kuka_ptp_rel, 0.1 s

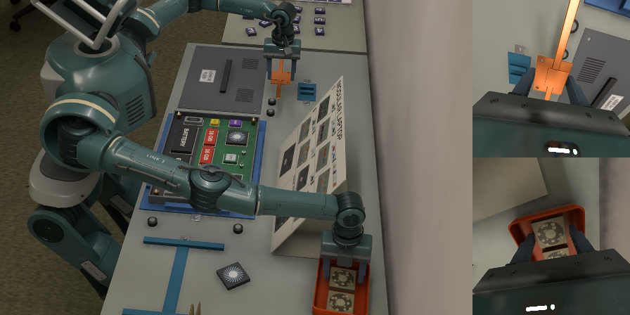R joints 83 18 -90 25 -92 79 102, 659 -289 21, 6 -1 -100, 100 -7 6, 67. L joints 78 72 -78 91 -94 89 109, 457 442 79, 2 -1 -100, -100 -2 -2, 61. Torso joints 337. Base. Camera 517 -1331 1220, -8 76 -64, 99 12 2

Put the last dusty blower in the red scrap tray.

R: PTP_REL {A1 1.28, A2 2.90, A3 -0.03, A4 5.35, A5 -0.04, A6 1.31, A7 1.18}
R: GRIP(81.4)
L: PTP_REL {A1 0.03, A2 -0.01, A3 0.01, A4 0.09, A5 -0.03, A6 0.05, A7 0.10}
L: GRIP(50.7)
